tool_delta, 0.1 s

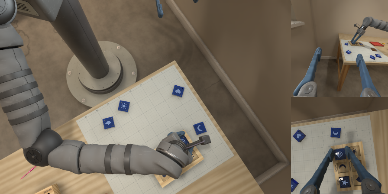R 133 823 28, 32 92 22, 54 1 -84, 38. L 109 703 494, 41 20 -89, -91 3 -41, 124. Camera 868, -1 97 23, 100 1 0

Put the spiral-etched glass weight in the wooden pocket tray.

R499500501499500500495 L500500500
